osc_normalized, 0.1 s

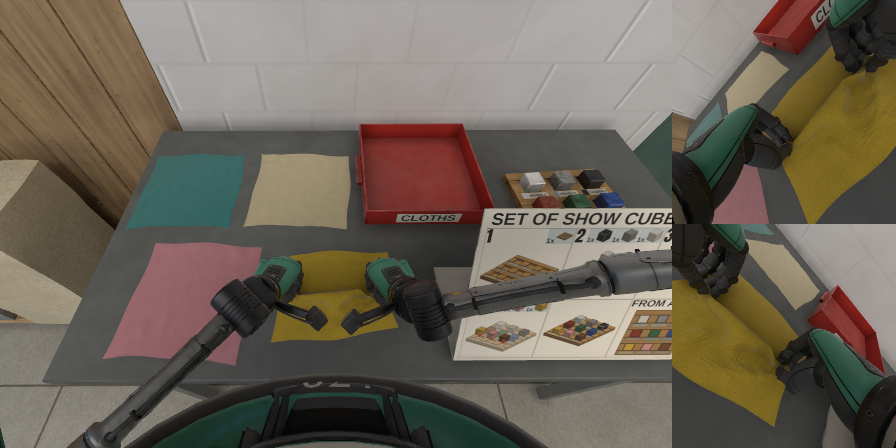R 332 -83 14, 3 0 -100, 96 26 3, 0, tips 16 43 121, 22 56 125, 4 54 124, -12 51 122, -28 53 109. L 334 90 15, 3 0 -100, -97 24 -3, 0, tips 16 -43 122, 22 -56 125, 4 -55 124, -12 -51 122, -28 -53 110. Base. Head 0 54. Camera 79 0 620, 58 0 -82, 0 -100 0

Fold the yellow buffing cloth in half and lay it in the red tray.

[-0.002, 0.000, 0.005, 0.000, 0.000, 0.000, 1.00, 0.000, 0.008, -0.001, 0.000, 0.000, 0.000, 0.000, 0.000, 0.000, 0.000, 0.000, 0.000, 0.000, 0.000, 0.000, 0.001, 0.001, 0.005, 0.000, 0.000, 0.000, 1.00, 0.000, 0.000, 0.000, 0.000, 0.000, 0.000, 0.000, 0.000, 0.000, 0.000, 0.000, 0.000, 0.000, 0.000, 0.000, 0.000, 0.000, 0.000, 0.000, 0.000]
